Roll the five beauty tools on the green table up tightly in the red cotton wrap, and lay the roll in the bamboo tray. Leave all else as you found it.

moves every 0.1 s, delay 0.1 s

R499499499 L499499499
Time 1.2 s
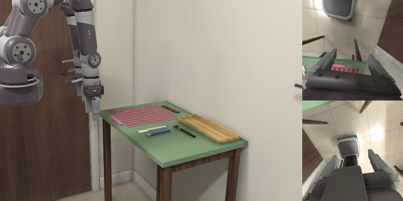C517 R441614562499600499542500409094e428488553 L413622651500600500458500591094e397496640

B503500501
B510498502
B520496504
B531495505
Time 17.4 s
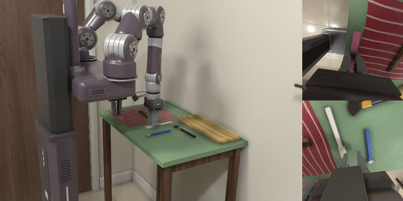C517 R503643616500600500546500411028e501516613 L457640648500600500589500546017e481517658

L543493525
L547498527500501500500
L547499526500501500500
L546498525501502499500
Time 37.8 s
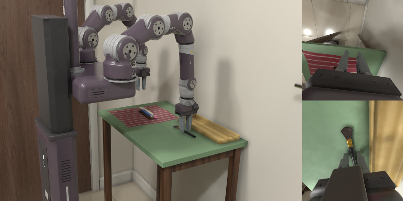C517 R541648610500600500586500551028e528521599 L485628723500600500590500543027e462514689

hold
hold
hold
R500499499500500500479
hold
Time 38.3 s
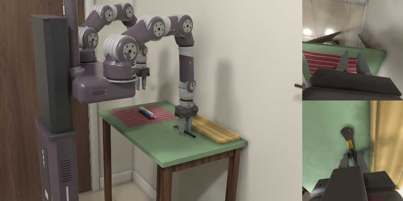C517 R541650610500600500586500551028e528523600 L485628723500600500590500543027e462514689

hold
hold
R500497499
R500486498500500499496
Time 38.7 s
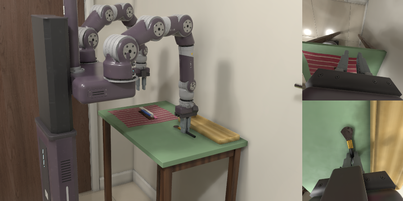C517 R541650610500600500586500551011e528523600 L485628723500600500590500543027e462514689

R498473500
R490467510
R482470522500501501500
R473481534
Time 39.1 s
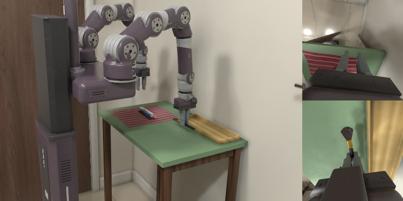C517 R539639613501600500586499551010e525515599 L485628723500600500590500543027e462514689

R468493541500501501500
R466499544
R465500545501502501500
R465500544
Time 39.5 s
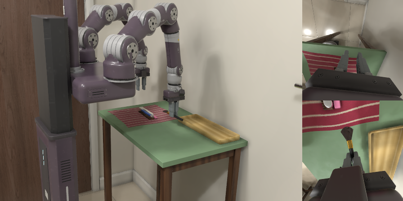C517 R527636630501600499587500549010e513512609 L485629723500600500590500543027e462514689

R466499544
R465499544501501501500
R465499544
R465500544500502500500
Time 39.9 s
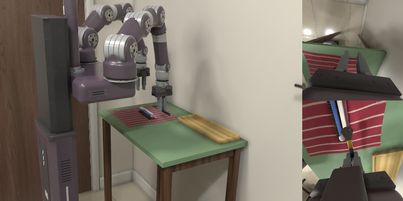C517 R513636649500600499588500548010e501516618 L485628723500600500590500543027e462514689

R466500543
R467501543501501501500
R469503540501501501500
R476509529501501501500
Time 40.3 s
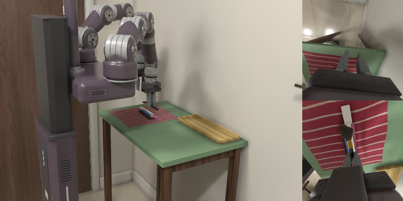C517 R500636667500600499589500546010e490523625 L485628723500600500590500543027e462514689

R485514518
R494511507
R498505501
hold
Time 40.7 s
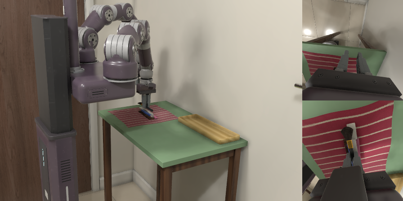C517 R495641674500600499589500545010e485531628 L485629723500600500590500543027e462514689

hold
R501501496
R504503495
R503506495
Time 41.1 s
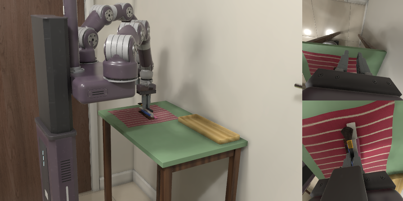C517 R495642673500600500589500545010e485532628 L485628723500600500590500543027e462514689

R501508497
R500505499
R500501499501500500510
hold
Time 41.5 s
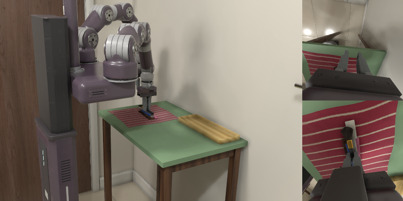C517 R496644673500600500589500545010e486534628 L485629723500600500590500543027e462514689

hold
R500499499
R500497499 L502499498
R500484499 L511502493
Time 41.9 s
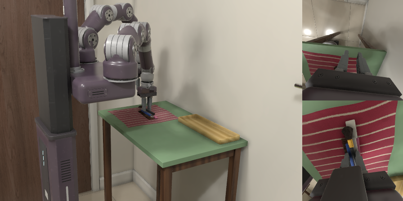C517 R496644673500600500589500545020e486534628 L485628723500600500590500543027e462514689

R503472498 L523505487500499500500
R517468494 L536508481
R534474490500500500507 L543511478500499500500
R547485487 L545513478501499500500
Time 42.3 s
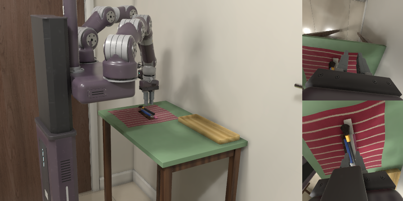C517 R501634672500600501589500545020e488526626 L496631718500600500590500544027e468516686

R553495486 L541515479
R555499485 L529520484500499499500
R554500486 L517524491
R546505488 L507525496
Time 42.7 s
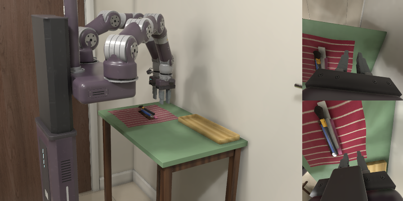C517 R523632666499600501589501545027e500524622 L511639710499600500589501545027e478525681

R537513490 L502523498
R522521493 L499514499
R510527496 L499504499
R503528498
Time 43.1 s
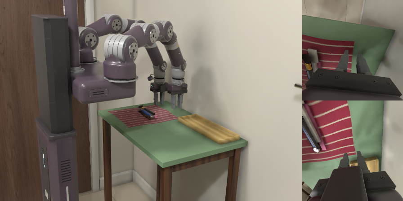C517 R536639663499600500589501545027e510531619 L512648710500600500589500545027e480534681

R500525499
R499515499
R499505499
R499500498500500499500
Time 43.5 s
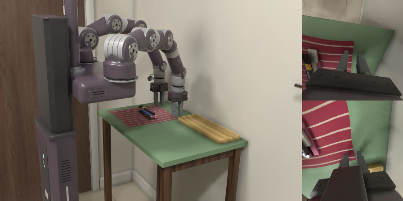C517 R536647662500600500589500545027e510541619 L512647710500600500589500545027e480534681

hold
hold
R500499499 L499499499
R501502501 L496502501
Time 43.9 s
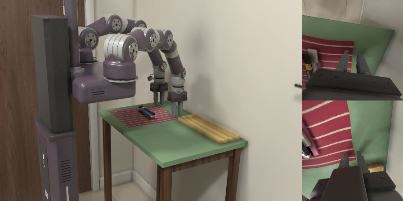C517 R536648662500600500589500545027e510541620 L512647710500600500589500545027e480534681

R501505503 L493504503
R500507502 L495506502
R500507501 L498507500
R500505500501500500500 L499505498
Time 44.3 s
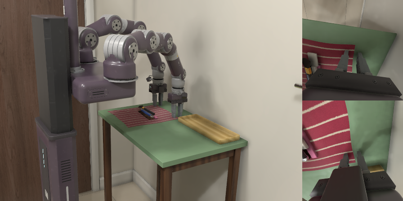C517 R537650664500600500589500545028e510544620 L510650711500600500589500545027e479535682

R499504498 L498504498
R495503496 L494503496
R491502493500500500472 L490502494500500500473
R491502494 L491502494
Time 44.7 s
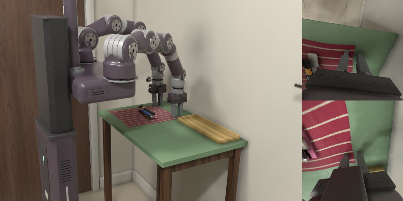C517 R536650663500600500589500545027e510544620 L509650710500600500589500545022e479536682

hold
R499501498 L499501498
hold
hold
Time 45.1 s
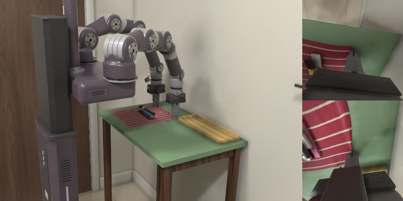C517 R534650662500600500589500545002e509542620 L508650710500600500589500545002e478534682

R496489496 L496489497
R492477494 L492477495
R488467493 L489468493
R485467490 L486467491
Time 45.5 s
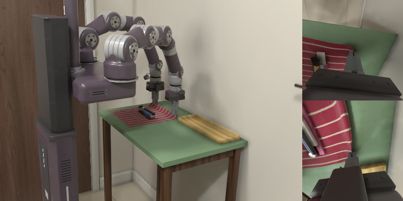C517 R532644661500600501589500545002e509536620 L506644709501600500589499545002e477529682

R482469489 L483469490
R478473487 L480472489499500501500
R474478485 L476478487
R471483483 L473482485
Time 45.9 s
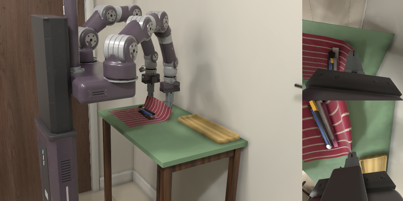C517 R524632657500600501589499545002e505521618 L499632705500600500589500545002e473516680

R470489482 L471488483
R469494482 L469493483
R468501482 L469500483
R469507483 L470507484
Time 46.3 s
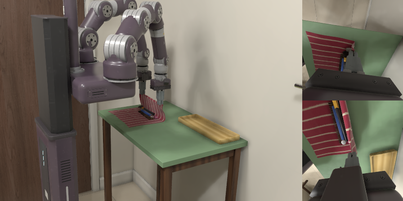C517 R512629651501600501589499545002e498511617 L486628699500600500589500545002e467507678

R471513484 L472514485
R474518485 L475519486
R479524488 L480524489
R485529491 L486528492
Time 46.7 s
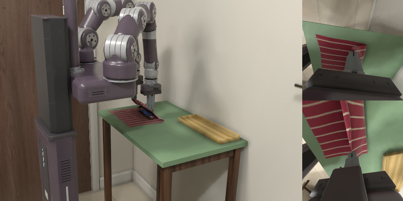C517 R500635645500600500589500545002e492512619 L475635693500600499589500545002e464508679

R492529494 L493528495
R498525497 L498524498
R500515499 L500514499
R500505499500500500510 L500505499501500500510
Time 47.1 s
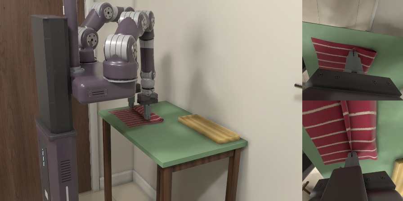C517 R497646643500600500589500545002e490521622 L472646692499600499589501545002e465518683

hold
hold
hold
R499500499 L499499498
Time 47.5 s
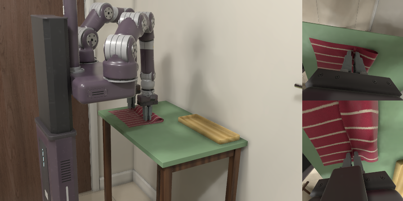C517 R497647643500600500589500545012e490522622 L473647692500600500589500545012e466520683

R491503495 L491502494500500500500
R482504489500500500503 L482504490500500500503
R476498485 L475498486
R472490483500500500513 L471490482500500500513
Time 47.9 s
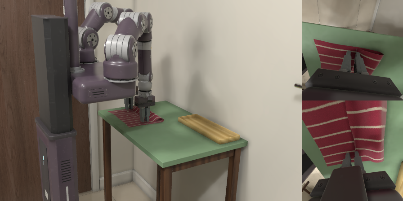C517 R492648641500600500589500545015e488523623 L468648689500600499589500545015e464520683

R464491478 L464490476
R458497473 L458496472
R463503476e471501494 L463503475e489507518
R473505483 L473506482e495511519
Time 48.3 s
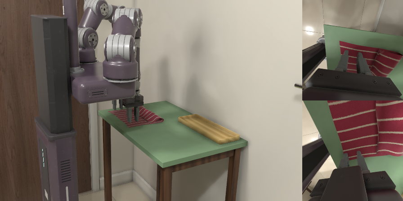C517 R477646632500600500589500545027e477518622 L452645680500600500589500545028e456517683

R487504492 L487505490
R496501497 L496501496
Re501501492
hold
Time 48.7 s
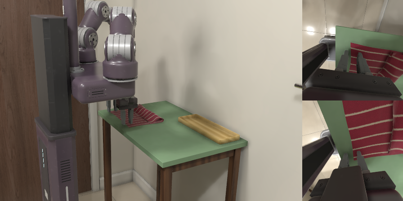C517 R472647629500600500589500545027e471520621 L447647677500600499589500545028e454520688

hold
hold
hold
R500500499
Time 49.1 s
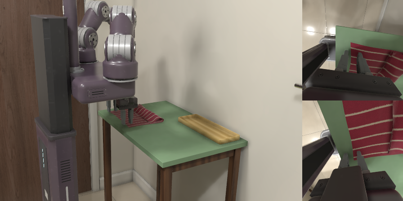C517 R472647629500600500589500545027e471520620 L447647677500600499589500545028e454520688

R501502500 L499501500
R502504503 L497503501501499500500
R502506504 L496506501
R501507502 L497507500
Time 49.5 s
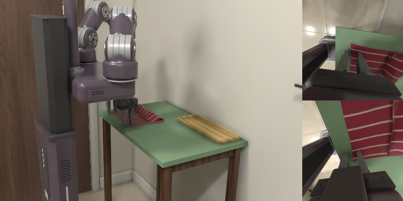C517 R473648630500600500589500545027e472521621 L447648677500600500589500546028e454521689

R501506499 L499506500
R500504499 L500503499
R503503500 L503502500
R508502503 L508502503
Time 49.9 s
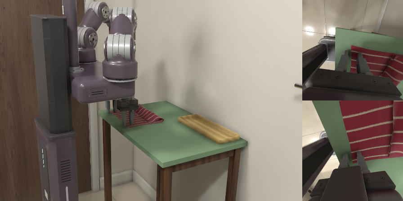C517 R473650631500600500589500545027e472522622 L446649677500600500589500546028e453523690

R509502504500500500473 L509501505500500500473
R506501502 L506501503
R502501499
hold
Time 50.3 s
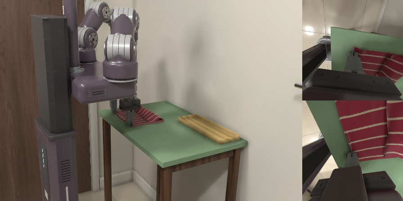C517 R475650632500600500589500545002e474522622 L449649679500600500589500546002e455523689

hold
L500500499
R500501499
hold
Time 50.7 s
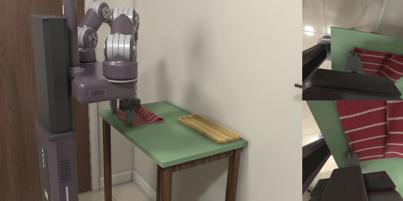C517 R475650632500600500589500545002e474523622 L449649679500600500589500546002e455523689

hold
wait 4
R500499499 L500498499
R502488500 L502487500500501501500
R504474501 L504473501
